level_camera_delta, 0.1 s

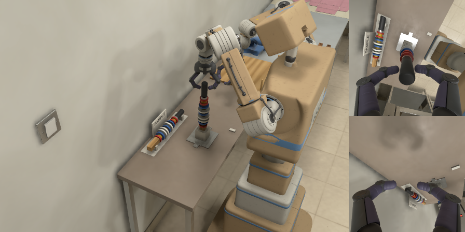R 227 1134 1637, -38 91 -18, 43 0 -90, 41, tips 0 -29 130, 0 28 130. L 114 982 1364, 0 100 0, 99 0 -12, 30, tips 0 24 130, 0 -23 130. Base. Camera 1275, -1 64 77, 100 2 0

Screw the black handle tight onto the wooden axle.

R500500500500500500499t500500500i500500500 L500500499500500500522t500511501i500489501 B500500500
